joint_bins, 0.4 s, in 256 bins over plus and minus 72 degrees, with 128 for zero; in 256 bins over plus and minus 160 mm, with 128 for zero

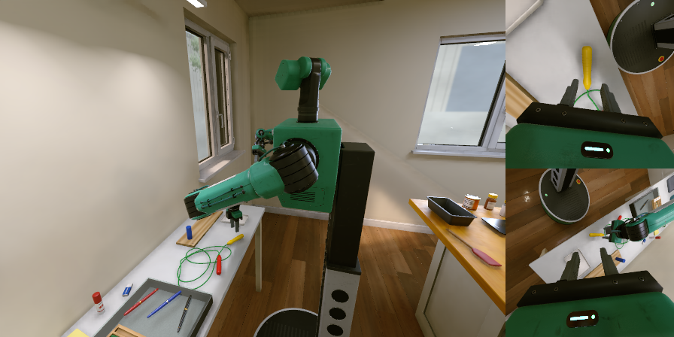R joints 109 102 -113 122 -64 81 -145, 355 -423 1203, -6 53 -85, 30 82 49, 40. L joints 62 -7 -107 76 -115 72 -39, 429 -169 901, 0 0 -100, -77 64 0, 44. Torso joints 863. Base. Camera 20 804 1606, 28 -91 -31, -96 -29 -1

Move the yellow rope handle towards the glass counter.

128 128 128 128 128 128 128 94 127 126 128 125 128 128 128 101 128 128 128 128
